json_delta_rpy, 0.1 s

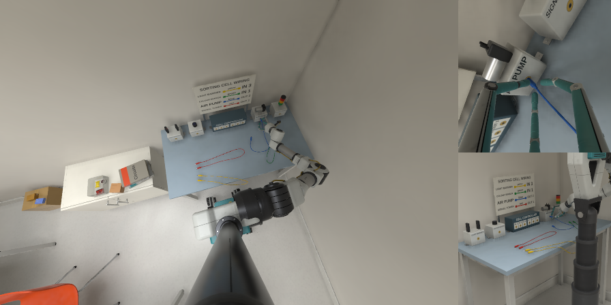R 649 -489 44, 79 -2 -62, -62 2 -79, 27, tips 0 -18 200, 18 11 200, -18 11 200. Base. Camera 30 -27 1178, 35 -9 -93, -27 -96 -1

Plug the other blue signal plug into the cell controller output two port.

{"arm": {"grip": 0.13}}
